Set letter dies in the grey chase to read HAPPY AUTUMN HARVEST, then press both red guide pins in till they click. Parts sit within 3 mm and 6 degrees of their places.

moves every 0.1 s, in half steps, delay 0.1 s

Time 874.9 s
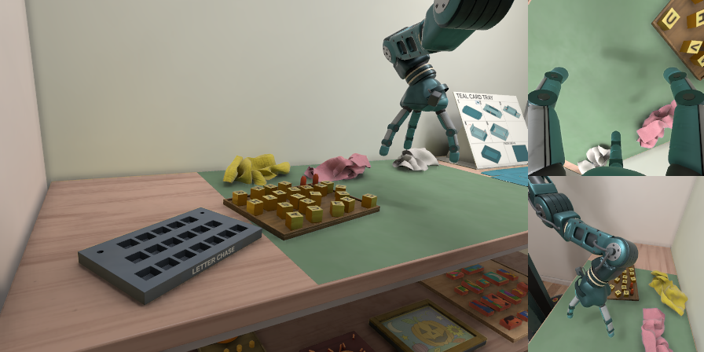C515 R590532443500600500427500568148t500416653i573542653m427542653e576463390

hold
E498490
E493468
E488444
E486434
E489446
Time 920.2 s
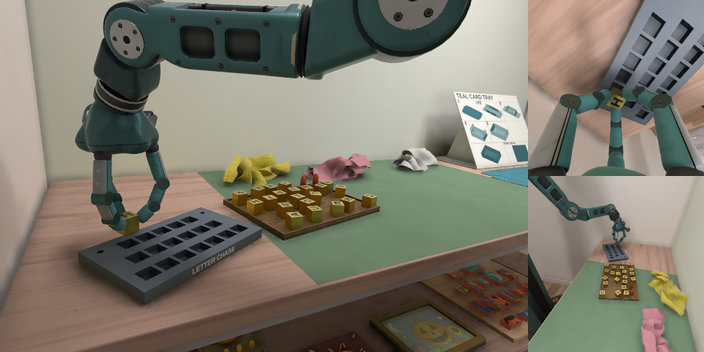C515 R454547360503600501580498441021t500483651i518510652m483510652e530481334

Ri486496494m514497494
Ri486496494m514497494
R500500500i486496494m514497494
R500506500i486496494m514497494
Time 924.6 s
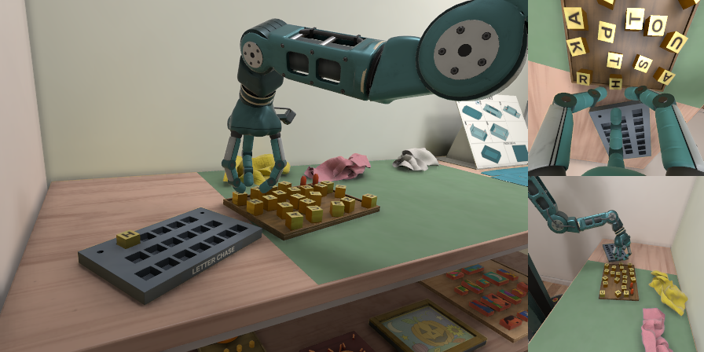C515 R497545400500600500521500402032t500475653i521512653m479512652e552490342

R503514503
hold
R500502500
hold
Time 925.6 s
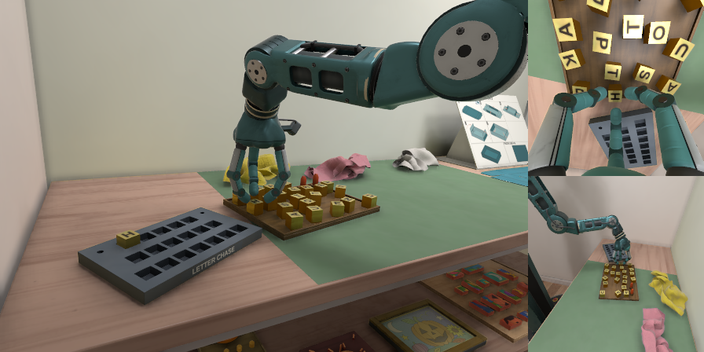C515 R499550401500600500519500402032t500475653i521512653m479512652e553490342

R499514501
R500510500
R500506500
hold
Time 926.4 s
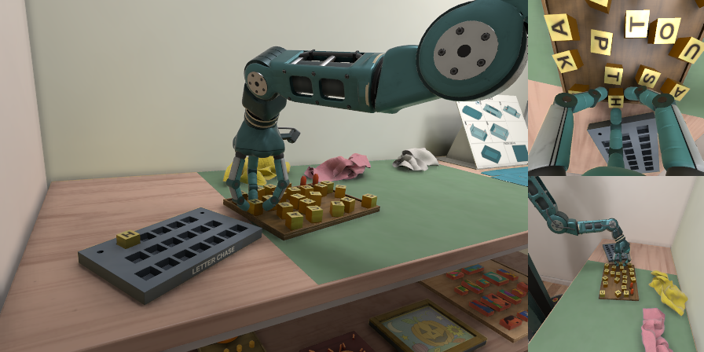C515 R498554401500600500519500402030t500477653i520511653m479512653e553490342

Rt500501500i499499500m505497500
Rm505497499
Rm505497500
Rt500504499i496498498m502499499
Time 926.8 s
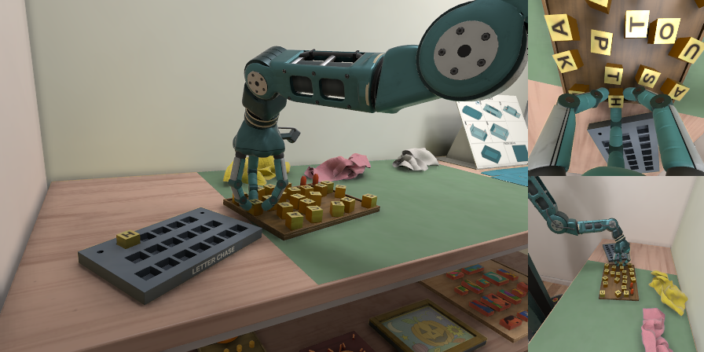C515 R498554401500600500519500402025t500478653i519511653m484509653e553490342

Rt500507497i491495496m505497497
Rt500509496i489494495m506496496
hold
hold
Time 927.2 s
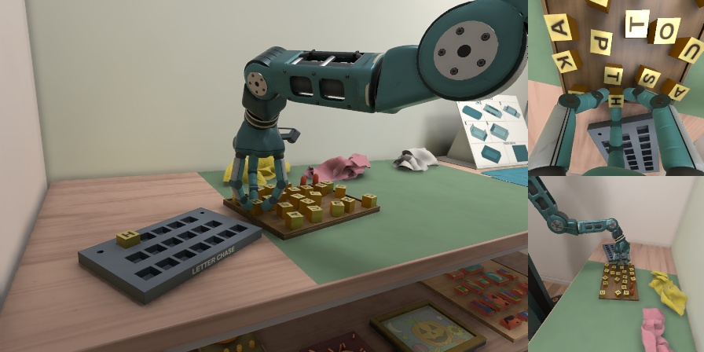C515 R498554401500600500519500402021t500480653i517510653m486508652e553490342

R500482500i490494495
R500462497t500508497i490493495m506496497
R492440485500498500500i489493495
R483432467500494500500t500509497i489493495m507496497
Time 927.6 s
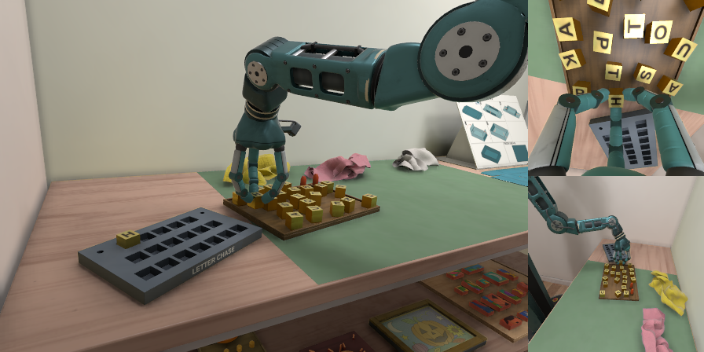C515 R498549401500600500519500402021t500480653i517510653m486508652e553490342

R466442439500490500500t500510496i488492494m508495496
R455460414499490499500i488492494
R447476402499488499500i488492494
R446488398500488500500i488492494
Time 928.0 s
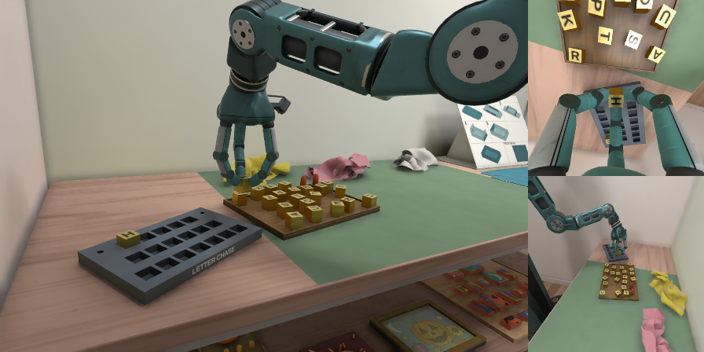C515 R491538387500600500525500403020t500480653i517510653m486508652e552491338

R446496398500488500500i488491494
R446498398499488499500i488491494
R446502398497488500500i488491494
R447506400499488501500i488491494
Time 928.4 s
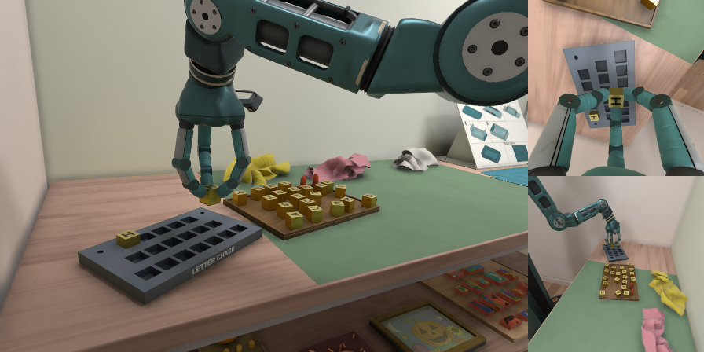C515 R480537366501600501533501406020t500480653i517510653m486508652e549491331

R448512404499488501500i488491494
R451518410500488500500i488491494
R461526427500490500500i488491494
R474532448499494501500i488491494
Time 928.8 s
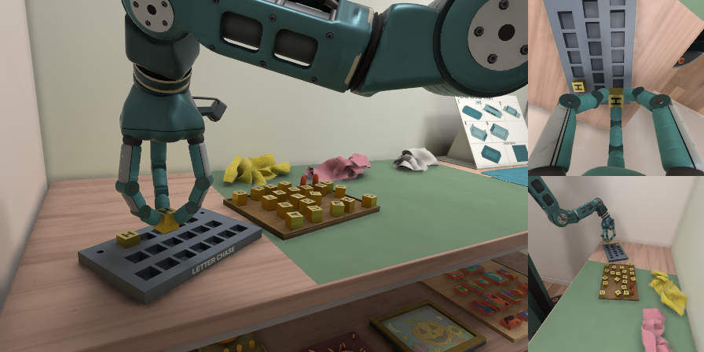C515 R469540346500600501541501409020t500480653i517510653m486508652e543489326

R486530472i488491494
R493522490i488491494
R500512500i488491494
R500506500i488491494
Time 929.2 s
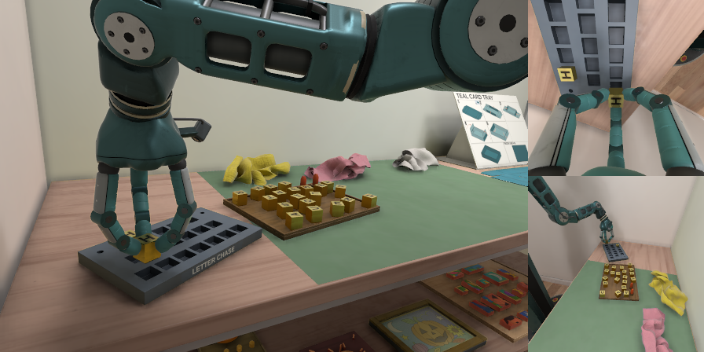C515 R467546341500600500543500410020t500480653i517510653m486508652e540488324

Ri489491494
Ri489490494
Ri488490493
Ri488490493
R501500501i489490493m508496496
R501506501i489490493
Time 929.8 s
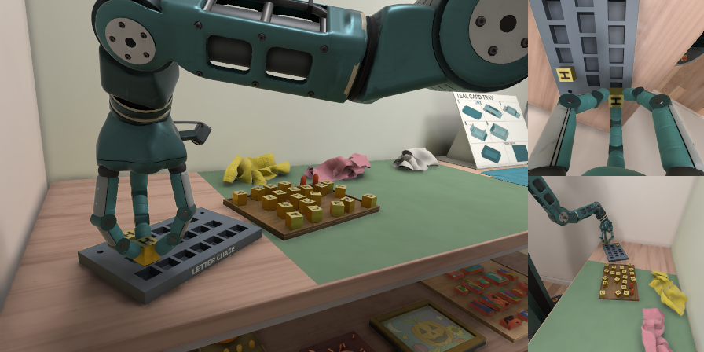C515 R467547341500600500543500410020t500480653i517510653m486508652e541488324

R501512501500500497500i489490493
R501516501500502497500i489490494
R500514500i489490494
R500512500i489490494
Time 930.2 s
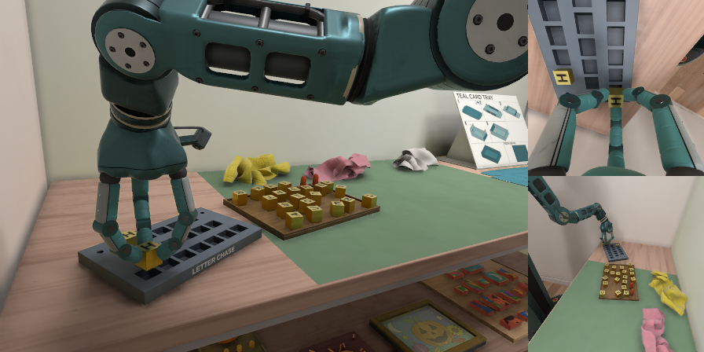C515 R467549341501600500542500409020t500480653i517510653m486508652e540488324

R500508500i489490494
R500508500i489490494
R500508500i489490494
R500508500i489490494m507496497
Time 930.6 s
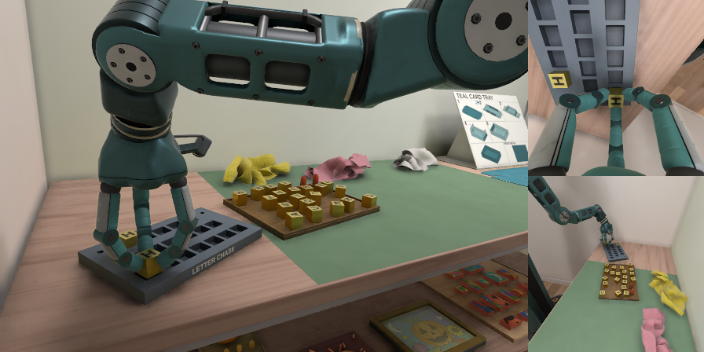C515 R467551341501600500542500409020t500480653i517510653m486508652e540487324

R500510500i489490494
R500508500i489490494
R500506500i489490494
Ri489490494
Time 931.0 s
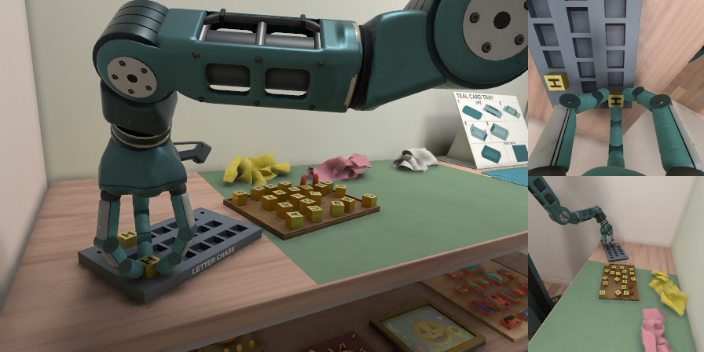C515 R467553341501600500542500409020t500480653i517510653m486508652e539487324

Ri489490494
Ri489490494
Ri489490494
R500500500t500508497i492492496m505497498
Rt500503499i497497499m502499499
Rt500499500i501500500m499500500
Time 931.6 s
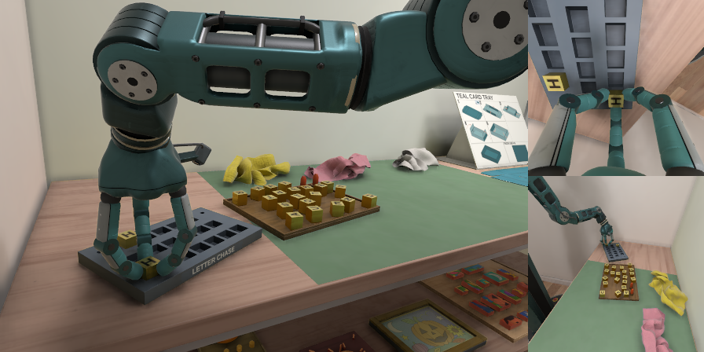C515 R467554341501600500542500409021t500480653i517510653m486508652e539487324

Rt500499500m499501500
Rt500498500i501501500m498501500
Rt500498500i502501500m498501500
Rt500497500i502501500m497502500
Rm498501500
Rt500499499i501500499m497502500
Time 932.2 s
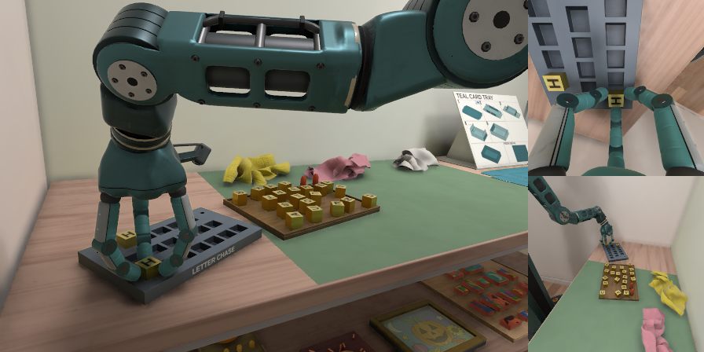C515 R467554341501600500542500409027t500477653i520512653m483510652e539487324

Rt500501499
R500498500
R500484500
R504466502t500499500m498501500
R519452515
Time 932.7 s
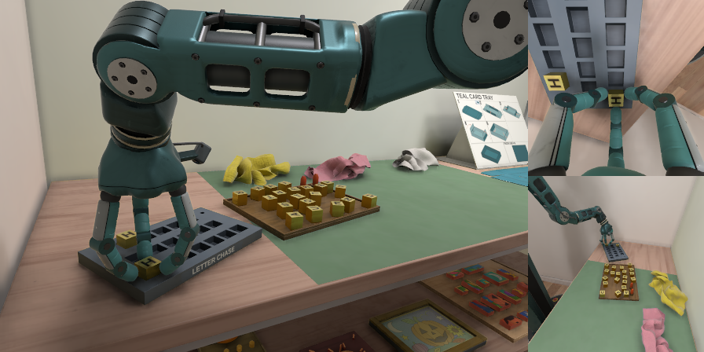C515 R467553341501600500542500409030t500476652i521512652m480511652e539487324

R536448534500502500500
R560458554
R573470569500504500500
R581484575
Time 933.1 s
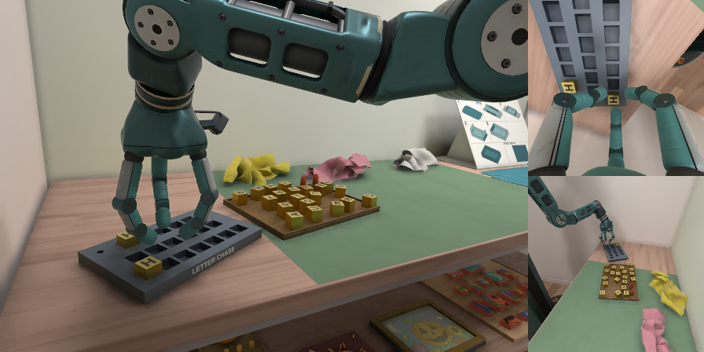C515 R474543347500600500541500409032t500475652i521512652m479512652e546490325

R581492575500504500500
R582498576
R582500576501504499500
R581502575
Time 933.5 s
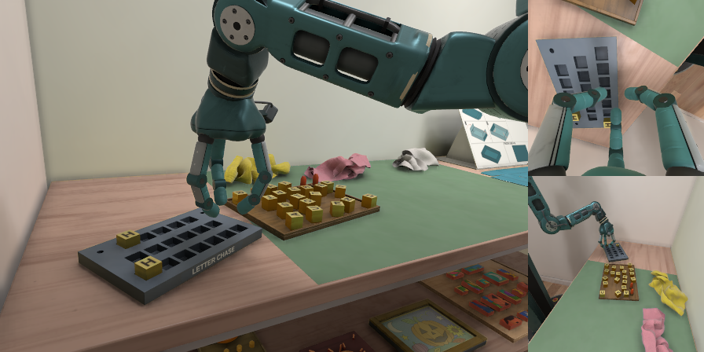C515 R490540363500600500539500408032t500475652i521512652m479512652e560494328

R580506573500502500500
R577512570500504500500
R572518565
R557524551
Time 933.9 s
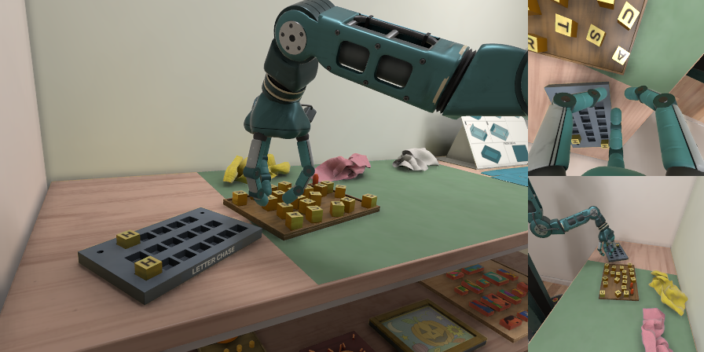C515 R507542378500600499537499407032t500475652i521512652m479512652e569495327

R539528537
R522526521
R511520509
R501512501500502500500
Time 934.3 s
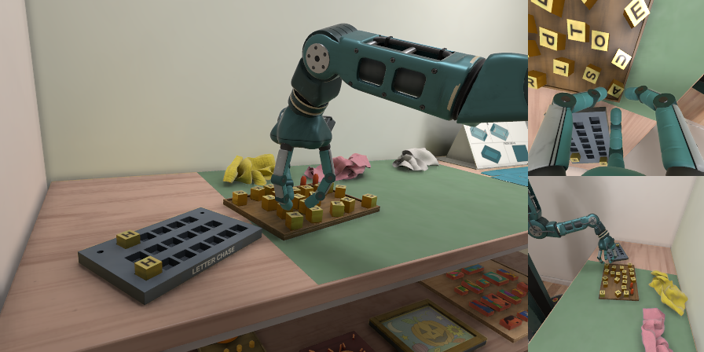C515 R516547387500600500536500407032t500475652i521512652m479512652e571495327

R500506500
hold
R500502500
hold
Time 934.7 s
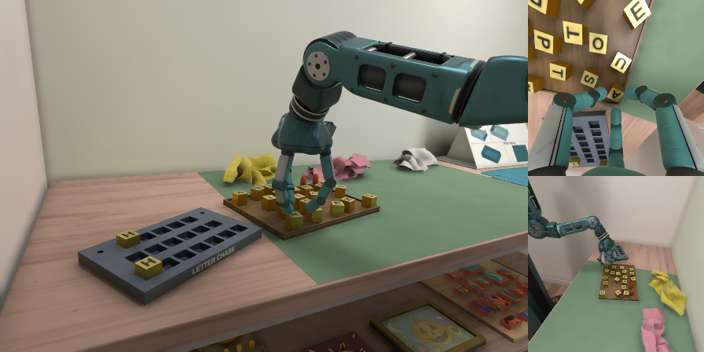C515 R516549387500600499536499407032t500475652i521512652m479512652e572495327

R500500500
R500500500
R499506499501500501500
R499514499
R499518499
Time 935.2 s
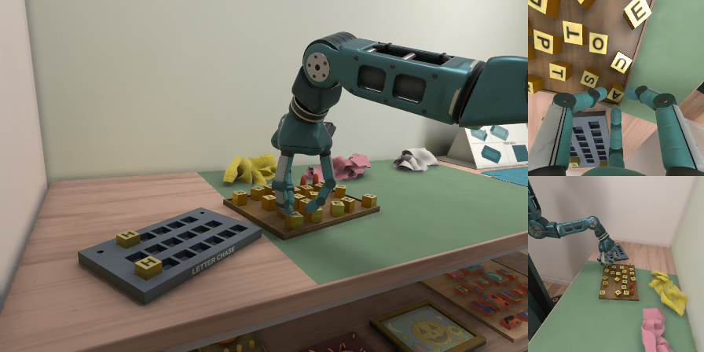C515 R516549387500600500536500407032t500475652i521512652m479512652e572495326

R500518500501498499500
R500514500
R500510500500500500500
hold
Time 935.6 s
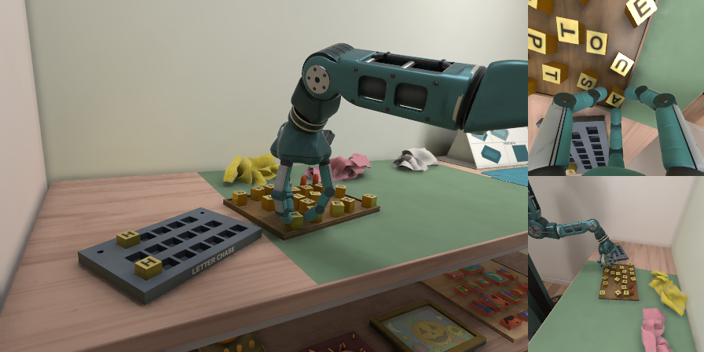C515 R516553387500600501536501407032t500475652i521512652m479512652e572495326

R500502500
hold
Rt500505500i496498500m504498500
hold
Rt500505500i496498500m504498500
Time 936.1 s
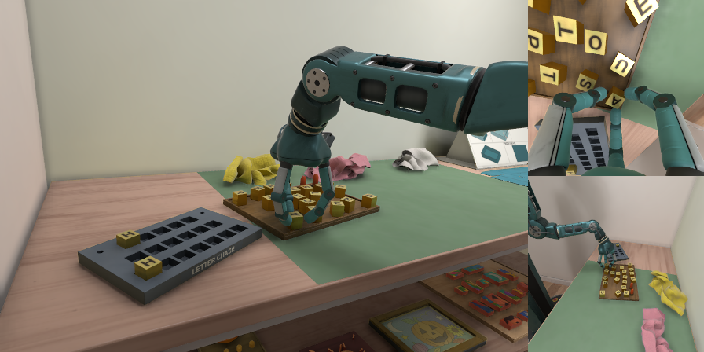C515 R516553387500600500536500407031t500476652i520512652m479512652e572495326

Rt500505500i498499500m502499500
Rt500501500
Rt500503498i495497497m505497497
Rt500506497i490494495m510494495
Rt500508496i488493494m512493494
hold
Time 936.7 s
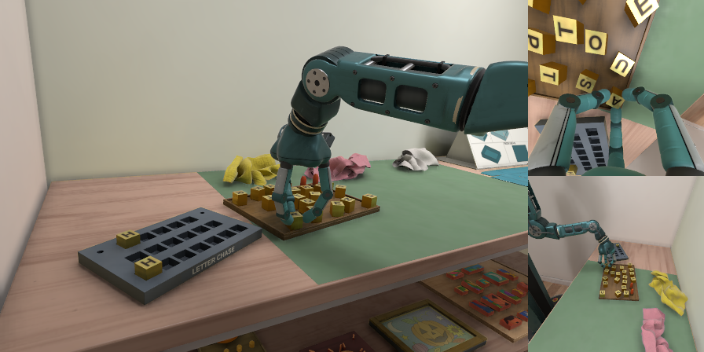C515 R516553387500600500536500407023t500482652i517510652m482510652e572495326

hold
R500482500
R499464499
R490444492500508500500
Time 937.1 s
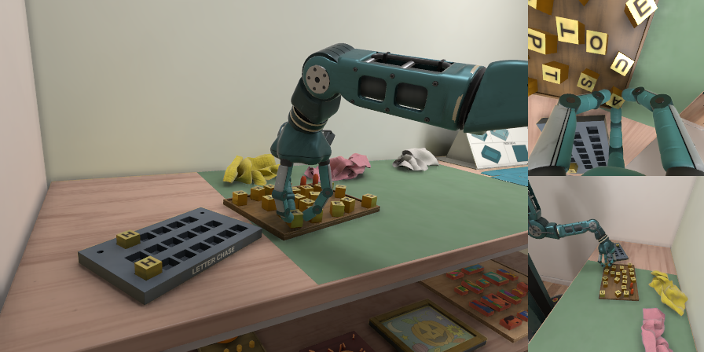C515 R516551387500600500536500407022t500482652i517510652m482510652e572495326

R478436482500516500500
R459444467500526500500
R446462452500534500500
R438476446500540500500
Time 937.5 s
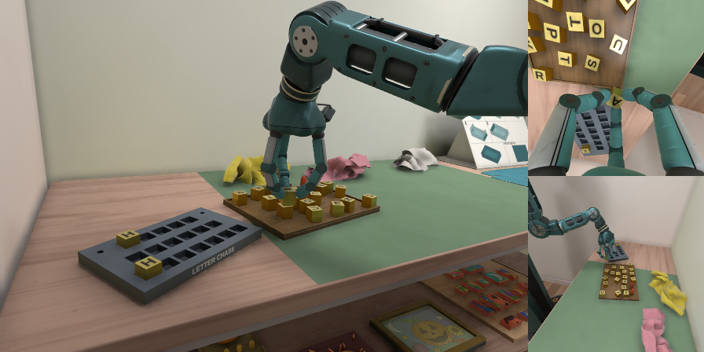C515 R511540382500600501523501403022t500482651i517510652m482510652e569495328

R435486443499540499500
R435492443499540499500
R435496443499538501500
R435498443499538501500
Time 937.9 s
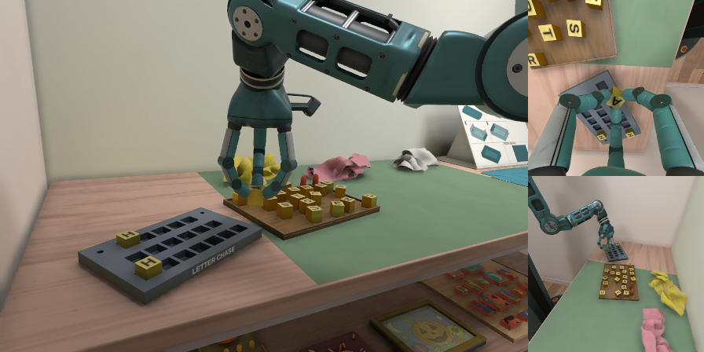C515 R497537370500600501495501400022t500482651i517510652m482510652e558493330

R434500441499540501500
R432504443500540500500
R435508443499538499500
R438512446497536500500
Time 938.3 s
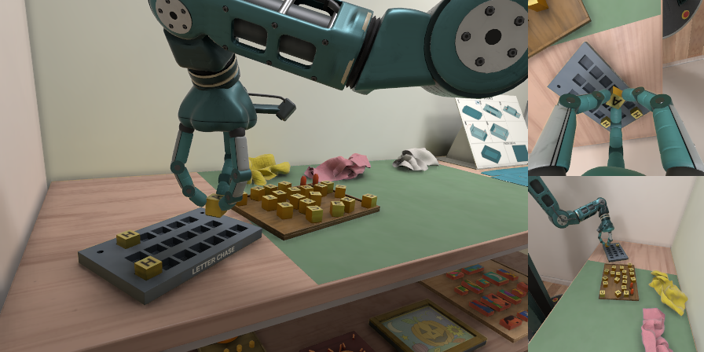C515 R484538358500600501467501406022t500482651i517510652m482510652e544489329

R443518452499536501500
R454524461499530501500
R469528472499522501500i488495495m512495495
R484526485500512500500i488495495m512495495
